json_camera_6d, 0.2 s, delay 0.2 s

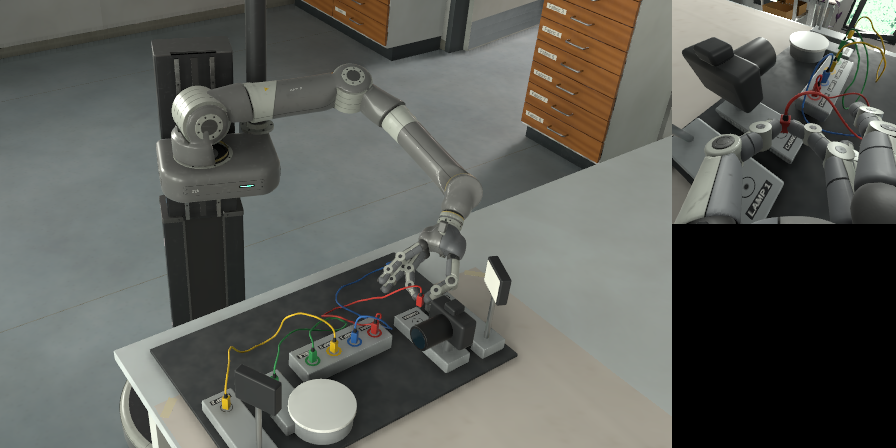R 202 160 1864, -38 87 -33, -91 -28 31, 6, tips 0 -15 175, 30 94 176, 0 14 177, -30 94 177. Base. Camera 1285, 4 -82 -57
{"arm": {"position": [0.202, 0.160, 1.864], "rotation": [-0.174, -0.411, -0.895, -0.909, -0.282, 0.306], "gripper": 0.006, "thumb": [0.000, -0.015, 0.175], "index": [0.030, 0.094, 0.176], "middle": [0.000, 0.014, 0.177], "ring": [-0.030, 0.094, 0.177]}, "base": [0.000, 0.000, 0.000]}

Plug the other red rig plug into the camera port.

{"arm": {"position": [0.201, 0.180, 1.865], "rotation": [-0.140, -0.456, -0.879, -0.910, -0.290, 0.295], "gripper": 0.000, "thumb": [0.000, 0.001, 0.168], "index": [0.030, 0.089, 0.178], "middle": [0.000, -0.013, 0.163], "ring": [-0.030, 0.089, 0.179]}, "base": [0.000, 0.000, 0.000]}
